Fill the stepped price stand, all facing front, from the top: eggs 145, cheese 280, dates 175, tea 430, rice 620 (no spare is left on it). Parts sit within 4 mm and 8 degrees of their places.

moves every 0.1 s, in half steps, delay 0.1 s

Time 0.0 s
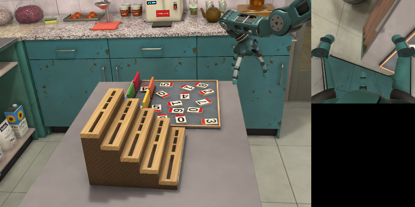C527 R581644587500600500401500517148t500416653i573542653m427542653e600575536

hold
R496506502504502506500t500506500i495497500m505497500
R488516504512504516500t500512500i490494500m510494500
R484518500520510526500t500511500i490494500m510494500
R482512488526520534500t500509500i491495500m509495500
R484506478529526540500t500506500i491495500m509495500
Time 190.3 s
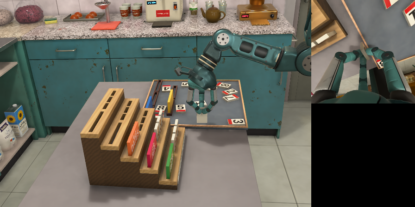C527 R526637505498600505590499544007t500491651i514508652m492505650e605593492

R462474494552422505500i487492493m505499498
R460478493552422505500t501504497i487492493m506500498
R462480494552422503500t501504497i487492493m506500498
R464480494552420503500t501504498i487492493m506500498
R462478496552418501500t501504498i487492493m505500498
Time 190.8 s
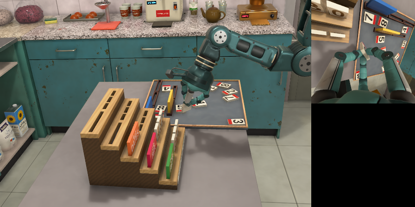C527 R515629504476587542542470586007t500491651i514508652m492505650e600592491

R460478495550420499500t501504498i487491492m505501498
R460478493550420497500t501504498i487491492m505501498
R460478495550420497500t501504498i487491492m505501498
R460476495550418495500t501504498i487491492m505501498
R460474495548416493500t501504498i487491492m505501498
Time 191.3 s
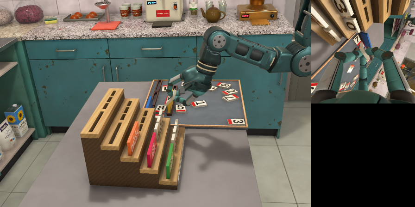C527 R504622503440565547478430568007t500491651i514508652m492505651e598592490

R458474497544416489500t501504498i487491492m505501498
R458472497542418487500t501504498i487491492m505502499
R458470495540418485500t501504498i487491492m505502499
R458472497538418482500t501504498i487491492m505502499
R458470497536416480500t501504498i487491492m505502498
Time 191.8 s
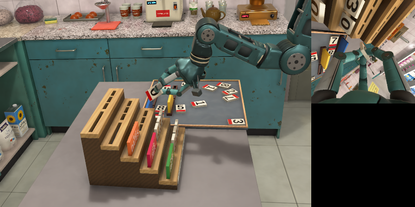C527 R492615501420559515441419500007t500491651i514508652m491505651e589590491

R458470497536416478500t501504498i487491492m505502498
R456472497536416476500t501504499i487491492m505502499
R454476495538416474500t501504499i487491492m505502499
R452480497538416470500t501504498i487491492m505502499
R452484495536416468500t501504498i487491492m505502499
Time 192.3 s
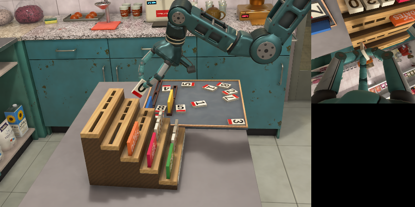C527 R480607500438576479455444430007t500491651i514508652m491505651e568580494

R454484495536418468500t501504498i487491492m505502498
R458486495536418468500t501504498i487491492m505502498
R462492496536420468500t501504498i487491492m505502498
R468502496532428472500t501504498i487491492m505502499
R482520498522452484500t501504498i487491492m505502499
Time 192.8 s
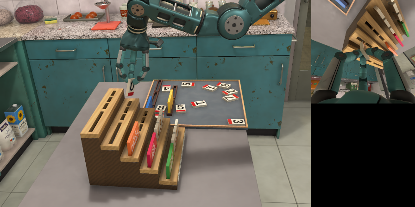C527 R469604499485596478514480403007t500491651i514508652m491505651e545559493

R496534498512476494500t501504498i487491492m505502499
R502526500504492498500t501504498i487491492m505502498
R502508500500498500500t501504498i487491492m505502498
Rt501504498i487491492m505502498
Rt501504498i487491492m505502499
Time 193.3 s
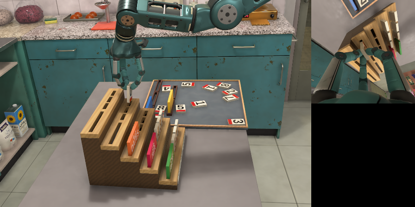C527 R467609499498599487536488407007t500491651i514508652m491505651e541554490

Rt501504498i487491492m505502499
Rt501504498i487491492m505502499
Rt501504498i487491492m505502498
R500500502t501504498i487491492m505502498
Rt501504498i487491492m505502498
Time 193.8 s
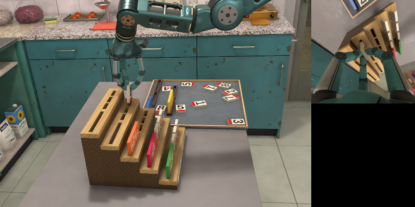C527 R467609499498599486535488407007t500491651i514508652m491505651e541554490

R500500500t501504498i487491492m505502499
R498504500502498500500t501504498i487491492m505502499
R498508498504496500500t501504498i487491492m505502499
R498508500t501504498i487491492m505502498
R500508500t501504498i487491492m505502498
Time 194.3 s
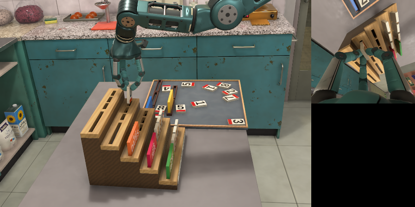C527 R467610499498599488537489408007t500491651i514508652m491505651e541554490

R500506504t501504498i487491492m505502498
R500506504t501504498i487491492m505502499
R500504506t501504498i487491492m505502499
R500504504t501504498i487491492m505502499
R498506500506500498500t501504498i487491492m505502498
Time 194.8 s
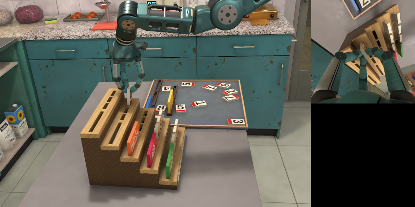C527 R467612500498599488537490408007t500491651i514508652m491505651e541554490

R496506496512500498500t501504498i487491492m505502498
R496506492514500498500t501504498i487491492m505503499
R498508492512498498500t501504498i487491492m505503499
R498508492512498498500t501504498i487491492m505502499
R498508494510500500500t501504498i487491492m505502498
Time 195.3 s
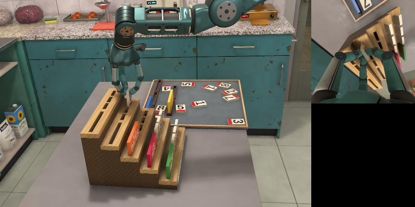C527 R466614499500600497537497407007t500491651i514508652m491505651e539551487

R498506496506500500500t501504498i487491492m505502498
Rt501504498i487491492m505502498
Rt501504498i487491492m505502499
Rt501504498i487491492m505502499
Rt501504498i487491492m505502499
Rt501504498i487491492m506502498
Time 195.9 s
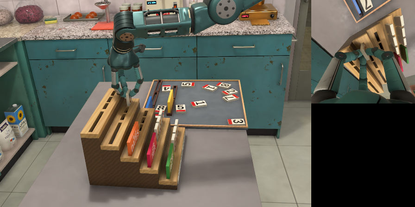C527 R466615498500600502538502407007t500491651i514508652m491505651e538548485

Rt501503499i490493495m504502499
Rt500501500i497498499m501500500
Rt500499500i501500500m499500500
Rt500498500m499501500
Rt500497500i501501500m498501500
Rt500497500i501501499m497502500
Rt500496500i503502499m495503500
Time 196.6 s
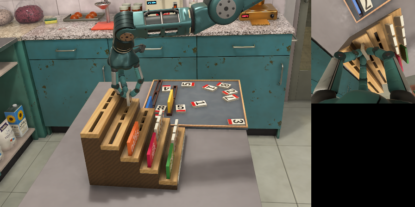C527 R466615498500600502538502407011t500489652i516509653m490506651e538548485

Rm496502500
Rt500496500i501501500
Rt500496501i499500501m498501501
R500496500i498499501m498501502
R500484500m498501501
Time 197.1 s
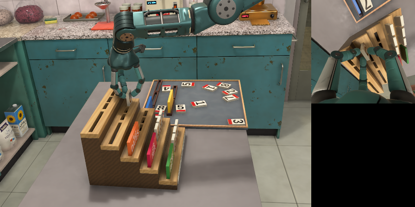C527 R466615498500600502538502407020t500483652i518511652m486508651e538549485

R500472502500504500500t500499500
R502462508498512502500
R510458518492524506500t500497500i502501500m497502500
R526476534482548514500t500491500i507504500m492504500
R539500551476570520500t500488500i510506500m490506500
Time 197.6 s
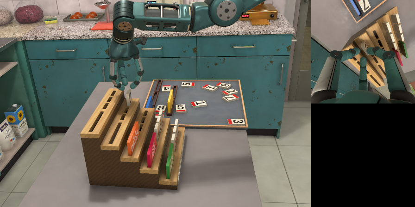C527 R467607499498600499528500404022t500481652i517510653m483510652e539551487

R549522557472582524500
R551536553470586526500
R553544549472586526500
R555546545472586524500
R555548541472586522500
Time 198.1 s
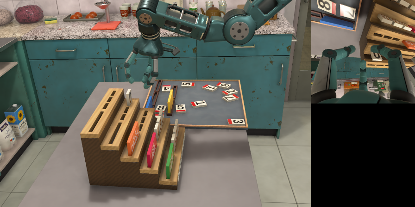C527 R479613513468594486458473413045t500469652i527515653m473515652e554569498

R553548541474588520500
R553548543476590518500
R555546543476588516500
R555544541474590514500
R556540539474590510500
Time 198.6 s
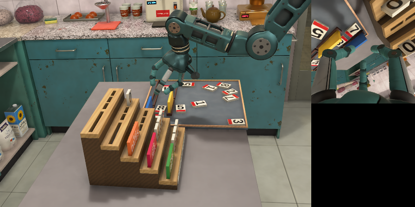C527 R493626525444583502418446480046t500469652i527516653m473515652e573582502

R558538539474590504500
R558534539472590500500
R558532539470590496500
R558528539470590492500
R560524539470588486500
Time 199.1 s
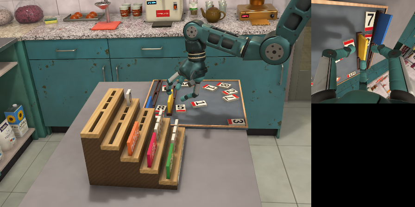C527 R509636536455585526439449560046t500469652i527516653m473515652e584587504

R560522539468588482500
R560518539466586480500
R562516537464584478500
R564518535462580476500
R560522531466570476500
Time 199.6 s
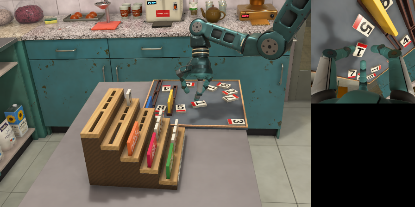C527 R527642546493598519503481598046t500469652i527516653m473515652e584585512

R540530519478544484500
R520534506490520494500
R508522500
hold
hold
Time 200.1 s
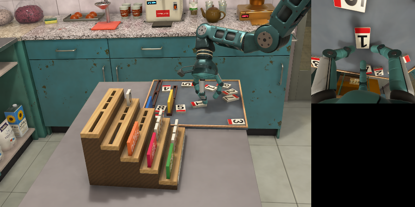C527 R537649550509600500537496593046t500469652i527516653m473515652e584583519

hold
hold
R498500500
hold
R498498500
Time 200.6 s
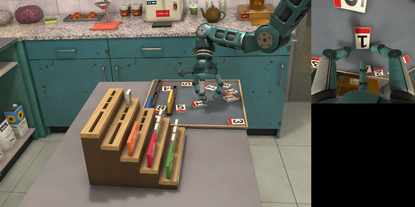C527 R537649550508600501536496593046t500469652i527516653m473515652e584583519

hold
hold
R500502500
R500510500
R498518500500498500500
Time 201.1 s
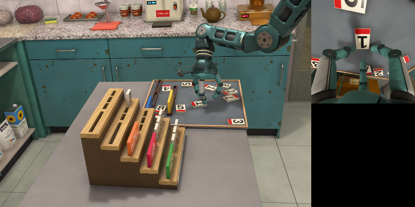C527 R537650550508600501536496593046t500469652i527516653m473515652e584583519

R498518500
R500514500
R500510500
R500508500t500503500i497498500m502499500
Rt500505500i496498500m504498500
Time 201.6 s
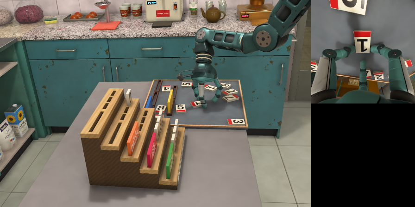C527 R536653550508600501536496593045t500469652i526515652m473515652e583582520

R502508500
R502508498t500499500i499500500m504498500
Rt500503499i496498499m502499499
Rt500504498i495497498m503498498
R502506498t500504499
R502498498
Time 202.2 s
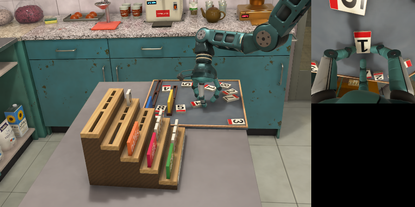C527 R536653550508600501536496593037t500472652i525514652m479512651e583582520

R504490498
R502484500
R500480500
R500482500
R500486500
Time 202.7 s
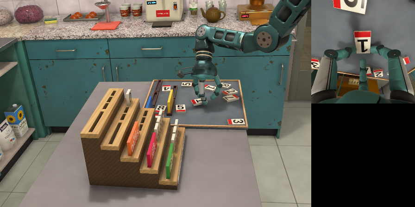C527 R536650550508600501536496593037t500472652i525514652m480512650e584583519

R500492500
hold
hold
R506496514508488504500
R512494530518472508500
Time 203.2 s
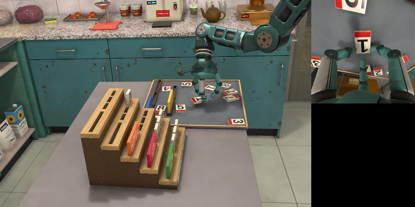C527 R537648550508600502535495594037t500472652i525514652m480512650e584583519

R523494552530452512500
R533494572540434517500
R539492579542426515500
R541490577538424510500
R545486573532422504500
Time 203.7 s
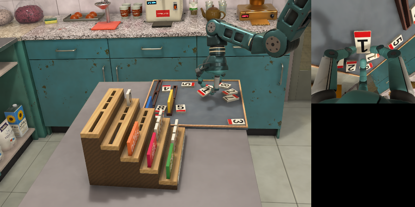C527 R545646571482593533478463590037t500472652i525514652m480512650e593587516

R547484569526422496500
R553484563518424488500
R557486559508424480500
R567498547494422466500
R574508537485426454500
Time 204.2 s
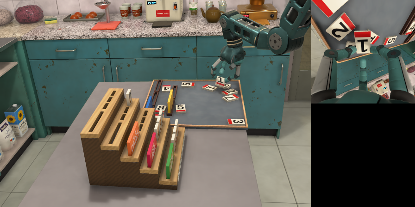C527 R558642586469591528425459552037t500472652i525514652m480512650e595586520

R572520519477436448500
R562530503475450450500
R536532494482472468500
R514532494494490486500
R504524498
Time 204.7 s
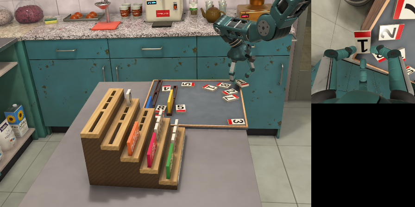C527 R575650588499600501401499515037t500472652i525514652m480512650e589578533

R500518498
R498512500
R498510500
R498508500
R498502500
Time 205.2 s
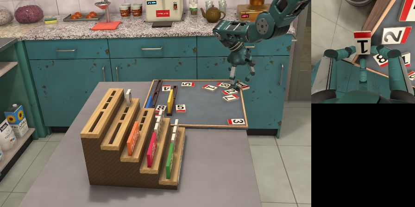C527 R575653588500600502401500515037t500472652i524514652m480512650e588577534

R498490500
R496476496498496502500
R482466476494480504500
R465464452492462506500
R449478423490440510500
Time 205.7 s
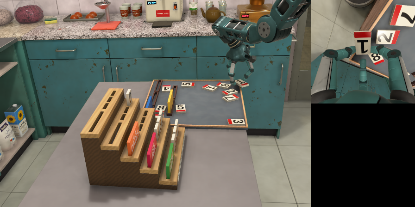C527 R572648584498600499400498504037t500472652i525514652m480512650e589579531

R439496401488422516500
R437504389488416518500
R439502389490414520500
R441500389492414522500
R443500389494414522500
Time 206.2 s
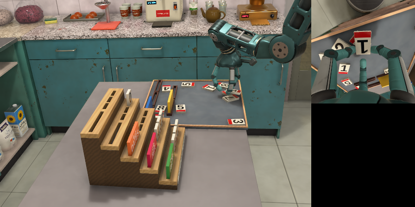C527 R555646556489598484426481436037t500472652i525514652m480512650e594589510

R443500387494414522500
R443498385494414524500
R443496385494412526500
R443496385496414526500
R445496385498416526500
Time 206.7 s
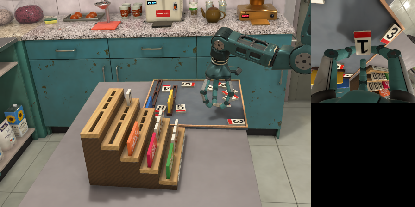C527 R540646524489595469502469405037t500472652i525514652m480512650e604593495

R447496385498416526500
R447498387498418526500
R453504397500424524500
R467518432500444518500
R480528470500468512500
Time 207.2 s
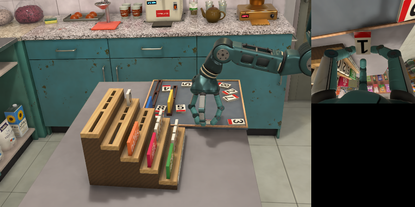C527 R527646495494593463572478435037t500472652i525514652m480512650e608593492

R492528496500488506500
R500522508500498502500
R502508510504500500500
R500496508508500500500
R500486508514502498500
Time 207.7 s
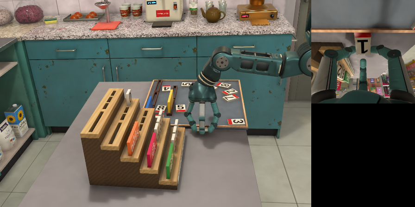C527 R526651494495594465579483442037t500472652i524514652m480512650e607593491

R502482510522502496500
R504482514526500496500
R502486518526500496500
R502492520526500496500
R502498520524500496500
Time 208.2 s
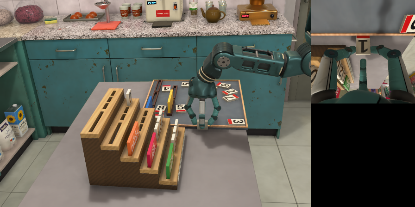C527 R526647499497599486578493438037t500472652i524514652m480512650e607593491

R504502518520500496500t500505499i497497500
R502502514516500496500t500503499i498498500
R500502508t500501500i499499500
Rt500499500i500500499
Rt500498500m499501500
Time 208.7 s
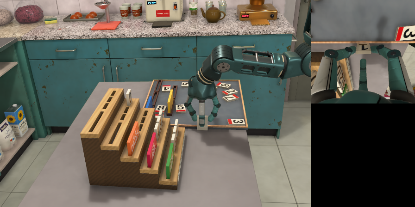C527 R527647503500600500578500438037t500472652i525515653m480512650e606593491

Rt500497500i501501499m498501500
Rt500497500i502501500m497502500
Ri502501500m497502500
Rt500498500m496503501
Rm495503502
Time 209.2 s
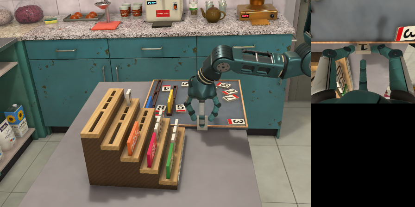C527 R527647503500600500578500438044t500468653i527516652m477513650e606593491

Ri501501501
Rm497502501
hold
hold
hold
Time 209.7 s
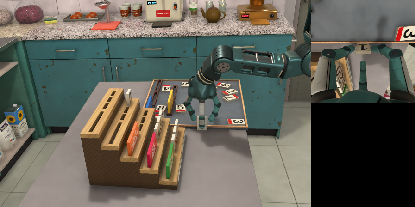C527 R527647503500600500578500438049t500467653i529517653m472516652e606593491

hold
hold
R502486500
R502470500t500503500i497498500m502499500
R500460500498502502500t500505500i495497500m507496500
